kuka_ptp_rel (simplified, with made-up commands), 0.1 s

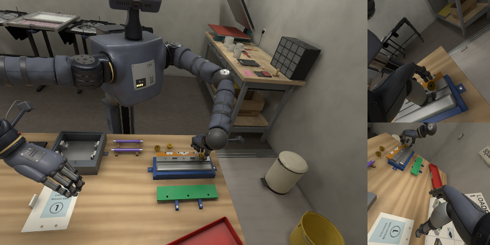R joints 80 116 -76 118 119 -62 -40, 329 -462 196, 0 0 -100, 80 60 0, 96, tips 15 -12 123, 21 106 124, 4 106 125, -13 107 122, -28 104 102. L joints 89 0 -106 63 112 -110 -156, 485 23 70, 0 0 -100, 78 -63 0, 35, tips 15 -22 124, 24 -72 125, 7 -72 125, -10 -40 66, -21 -40 59. Torso joints 709. Base. Camera 733 -495 670, -46 64 -61, 74 66 13

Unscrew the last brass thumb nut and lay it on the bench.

R: PTP_REL {A1 0.02, A2 0.02, A3 -0.08, A4 -0.10, A5 0.07, A6 -0.01, A7 -0.15}
L: PTP_REL {A1 0.00, A2 -0.09, A3 0.00, A4 -0.07, A5 0.01, A6 -0.02, A7 0.03}
